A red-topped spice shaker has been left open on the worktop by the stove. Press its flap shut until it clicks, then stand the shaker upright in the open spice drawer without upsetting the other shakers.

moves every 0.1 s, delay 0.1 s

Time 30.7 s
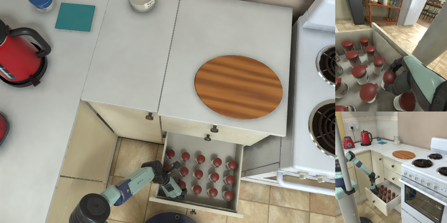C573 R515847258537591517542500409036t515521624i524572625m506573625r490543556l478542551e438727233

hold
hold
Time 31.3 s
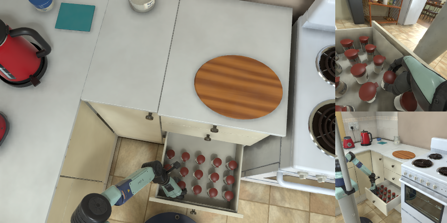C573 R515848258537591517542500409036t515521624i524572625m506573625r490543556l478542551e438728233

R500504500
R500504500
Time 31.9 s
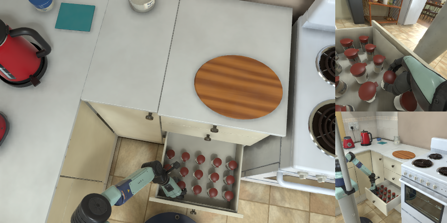C573 R515849258537591517542500409036t516522624i524572626m506573625r490543556l478542551e438729233

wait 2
Rt499509498i499495499m500495498
R500499500t500501500i500499500m500499500
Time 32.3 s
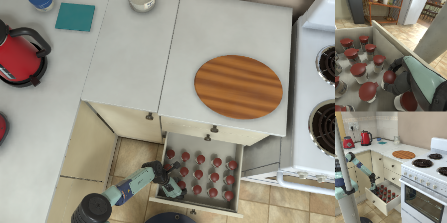C573 R515849258537591517542500409037t516521624i524572626m506573625r490543556l478542551e438728233

Rt500498500i500502500m500502500
R500499500t500497500i500504500m500504500
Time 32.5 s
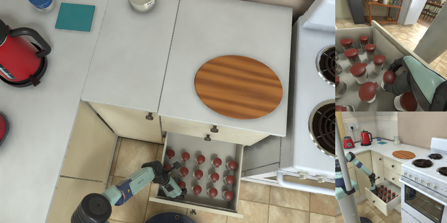C573 R515849258537591517542500409039t516519624i524573626m506574625r490543556l478542551e438728233

R500499500t500495500i500507500m500506500r500499502l500499502
R500497500t500495500r500498504
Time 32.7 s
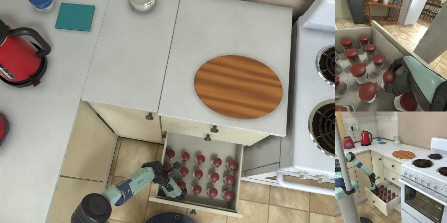C573 R515848258537591517542500409045t515517624i524577626m506577625r490543556l478541552e438728233

R500489500t500497500i500503500m500502500r500499503l501498505
R500479500r500499506l501499503
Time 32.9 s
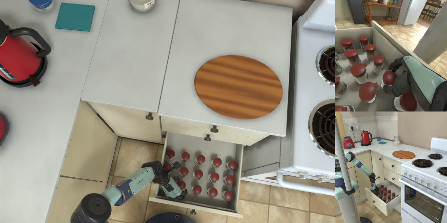C573 R515847258537591517542500409050t515515624i524580626m506579625r490541559l478540554e438727233

R499464500
R499453500r500500504l500500502
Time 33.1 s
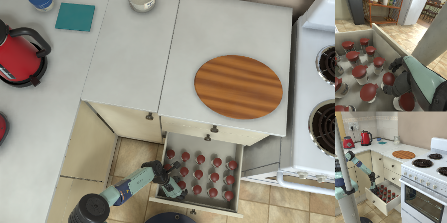C573 R515842258537591517542500409050t515514624i524580626m506579625r490541563l479540556e437723233

R498443500r500500502
R497440499r500500502l500500502
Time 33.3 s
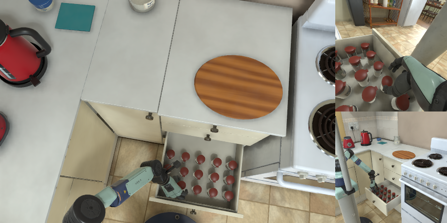C573 R515832258536591517542501409050t515514624i524580626m506579625r490541564l478539557e434714232

R492440496l500500502
R488442494
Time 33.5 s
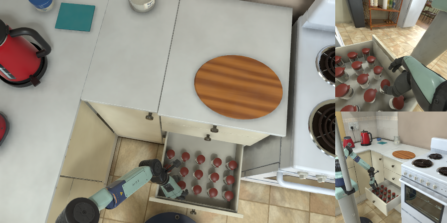C573 R514820258536592517542501409050t515514624i524580626m506579625r490541565l478539558e432705229

R484448493l501500501
R484456493
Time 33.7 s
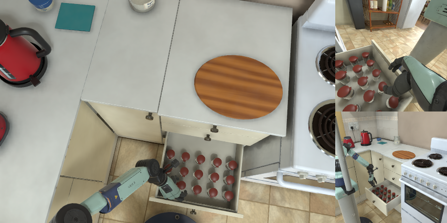C573 R511810256536592517542501409050t515514624i524580626m506579625r490541566l478539559e430697225

R486469494e493473484
R491480496
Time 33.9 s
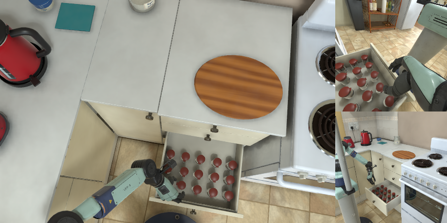C573 R508804255536592517542501409050t515514624i524580626m506579625r490541566l479539559e428691221

R495490498
R498496499
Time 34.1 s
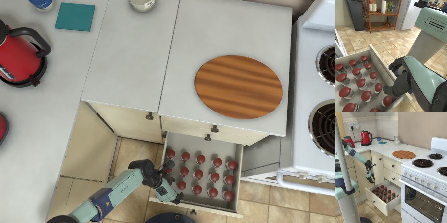C573 R507801255536591517542500409050t515514624i524580626m506579625r490541566l479539559e428689220

hold
hold
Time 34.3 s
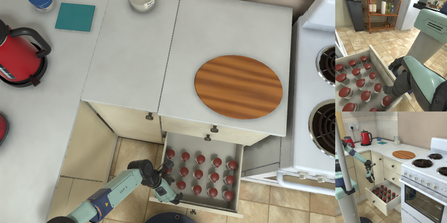C573 R507801255537591517542500409050t515514624i524580626m506579625r490541566l479539559e427689220

hold
hold
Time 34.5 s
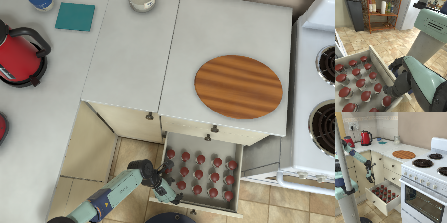C573 R507801255537591517542500409050t515514624i524580626m506579625r490541566l479539559e427689220

hold
hold
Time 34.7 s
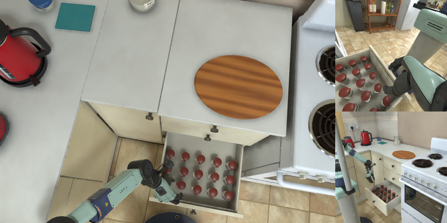C573 R507801255537591517542500409050t515514624i524580626m506579625r490541566l479539559e427689220

hold
hold
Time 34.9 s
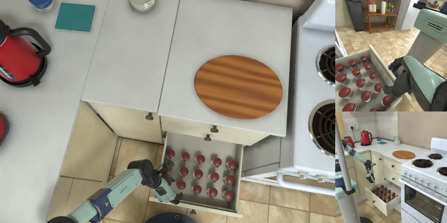C573 R507801255537591517542500409050t515514624i524580626m506579625r490541566l479539559e427689220

done
